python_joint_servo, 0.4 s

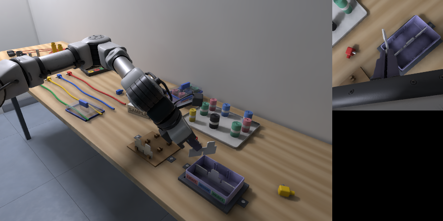R joints 2 93 90 122 125 84 -84, 527 -459 102, 45 -41 -79, -67 -74 0, 2. Torso joints 585. Base. Camera 67 -637 499, 74 44 -51, 52 -85 1
arm.servo_j([0.037, 1.626, 1.565, 2.128, 2.179, 1.462, -1.470])
arm.gripper.move(0.002)
torso.move(0.585)
base.move(0.000, 0.000, 0.000)

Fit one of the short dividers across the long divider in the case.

arm.servo_j([0.307, 1.619, 1.580, 1.921, 2.179, 1.681, -1.765])
arm.gripper.move(0.000)
